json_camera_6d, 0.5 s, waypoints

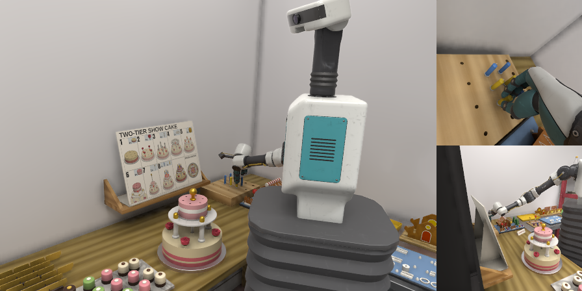R 99 186 1730, -3 95 31, 2 -31 95, 3, tips 16 36 124, 24 54 125, 5 54 125, -10 40 61, -21 40 55. Base. Camera 691, 4 -97 -25
{"arm": {"position": [0.099, 0.186, 1.730], "rotation": [-0.999, -0.037, 0.011, 0.022, -0.307, 0.951], "gripper": 0.003, "thumb": [0.016, 0.036, 0.124], "index": [0.024, 0.054, 0.125], "middle": [0.005, 0.054, 0.125], "ring": [-0.010, 0.040, 0.061], "little": [-0.021, 0.040, 0.055]}, "base": [0.000, 0.000, 0.000]}

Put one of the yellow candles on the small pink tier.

{"arm": {"position": [0.099, 0.168, 1.724], "rotation": [-1.000, -0.029, 0.006, 0.015, -0.306, 0.952], "gripper": 0.000, "thumb": [0.016, 0.044, 0.122], "index": [0.023, 0.050, 0.124], "middle": [0.005, 0.049, 0.123], "ring": [-0.010, 0.041, 0.057], "little": [-0.021, 0.041, 0.052]}, "base": [0.000, 0.000, 0.000]}
